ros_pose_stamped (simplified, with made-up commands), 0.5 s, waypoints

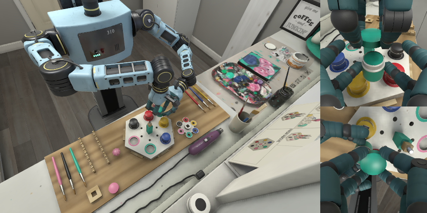R 481 60 150, 0 0 -100, 26 -97 0, 13, tips 19 -14 129, 19 15 130, -19 14 129, -19 -15 130. L 473 81 123, 26 -94 -21, -97 -26 0, 78, tips 19 47 131, 19 -47 131, -19 -24 130, -19 23 130. Base. Camera 789 -194 720, -44 38 -81, 57 82 7
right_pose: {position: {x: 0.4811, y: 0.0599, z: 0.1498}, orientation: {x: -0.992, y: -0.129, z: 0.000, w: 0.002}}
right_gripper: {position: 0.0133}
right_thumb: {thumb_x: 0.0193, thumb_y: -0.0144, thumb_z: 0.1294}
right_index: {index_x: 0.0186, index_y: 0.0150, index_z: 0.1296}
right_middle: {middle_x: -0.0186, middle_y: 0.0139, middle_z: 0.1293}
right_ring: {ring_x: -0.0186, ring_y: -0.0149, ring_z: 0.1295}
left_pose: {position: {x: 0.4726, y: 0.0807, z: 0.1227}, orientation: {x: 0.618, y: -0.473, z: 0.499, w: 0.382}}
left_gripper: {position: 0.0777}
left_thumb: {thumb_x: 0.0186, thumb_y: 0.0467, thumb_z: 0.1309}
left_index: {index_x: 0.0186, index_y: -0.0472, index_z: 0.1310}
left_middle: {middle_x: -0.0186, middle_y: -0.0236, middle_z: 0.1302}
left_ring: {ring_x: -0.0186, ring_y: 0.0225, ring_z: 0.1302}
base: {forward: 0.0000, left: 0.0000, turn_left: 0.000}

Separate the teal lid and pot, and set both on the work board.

right_pose: {position: {x: 0.5362, y: -0.0765, z: 0.1323}, orientation: {x: -0.994, y: -0.108, z: 0.002, w: 0.001}}
right_gripper: {position: 0.0000}
right_thumb: {thumb_x: 0.0182, thumb_y: -0.0031, thumb_z: 0.1250}
right_index: {index_x: 0.0196, index_y: -0.0050, index_z: 0.1216}
right_middle: {middle_x: -0.0176, middle_y: -0.0054, middle_z: 0.1195}
right_ring: {ring_x: -0.0176, ring_y: 0.0055, ring_z: 0.1197}
left_pose: {position: {x: 0.4600, y: 0.1590, z: 0.0830}, orientation: {x: 0.588, y: -0.507, z: 0.480, w: 0.408}}
left_gripper: {position: 0.0779}
left_thumb: {thumb_x: 0.0186, thumb_y: 0.0469, thumb_z: 0.1309}
left_index: {index_x: 0.0186, index_y: -0.0475, index_z: 0.1309}
left_middle: {middle_x: -0.0186, middle_y: -0.0074, middle_z: 0.1243}
left_ring: {ring_x: -0.0186, ring_y: 0.0064, ring_z: 0.1244}
base: {forward: 0.0000, left: 0.0001, turn_left: 0.000}
